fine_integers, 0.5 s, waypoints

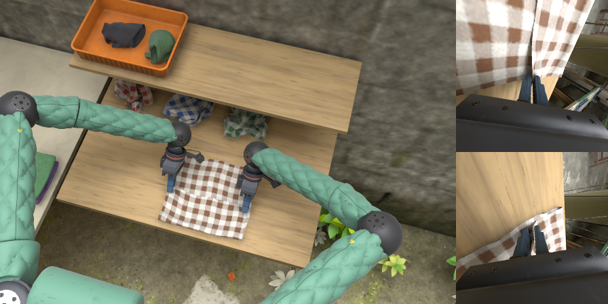R 639 -197 25, -59 0 -81, -81 0 59, 12. L 636 71 25, -58 0 -81, -81 0 58, 6. Base. Camera -19 -317 1705, 45 12 -89, 28 -96 1
63864,-19743,2508,18673,-18587,-6002,1218,63639,7143,2545,18683,-18604,-5989,583,0,0,0

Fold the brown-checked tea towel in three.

64275,-19719,2959,18723,-18632,-5955,1701,64034,7179,2983,18727,-18646,-5947,1689,-1,-3,2
